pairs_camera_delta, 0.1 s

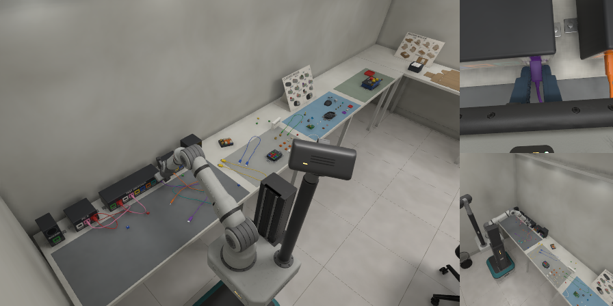R -431 165 1844, -40 40 83, 70 -45 56, 15. Base. Camera 1419, 6 -75 -66

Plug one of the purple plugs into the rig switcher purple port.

position x=-2 y=-2 z=+0 rotation rx=+0.2 ry=-0.1 rz=+0.2 grip=-15 | base forward=+0 left=+0 turn_left=+0.0
